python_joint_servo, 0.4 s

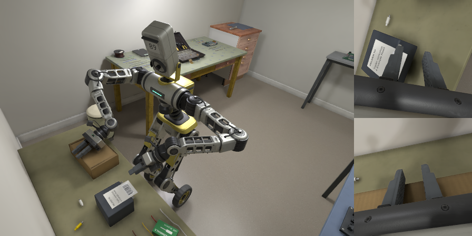R joints 103 10 -121 96 -155 71 115, 600 -13 82, 94 0 -35, 0 -100 0, 28. L joints 91 83 -91 120 -93 40 -56, 478 264 103, 62 -44 -65, -75 -9 -66, 32. Torso joints 334. Base. Camera 816 751 843, -61 -51 -60, -68 72 8
right.servo_j([1.792, 0.182, -2.109, 1.681, -2.712, 1.245, 2.008])
right.gripper.move(0.028)
left.servo_j([1.595, 1.441, -1.594, 2.098, -1.621, 0.707, -0.978])
left.gripper.move(0.032)
torso.move(0.334)
base.move(0.000, 0.000, 0.000)

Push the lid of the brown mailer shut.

right.servo_j([1.783, 0.178, -2.118, 1.680, -2.734, 1.253, 2.022])
left.servo_j([1.541, 1.485, -1.619, 2.068, -1.710, 0.623, -1.168])
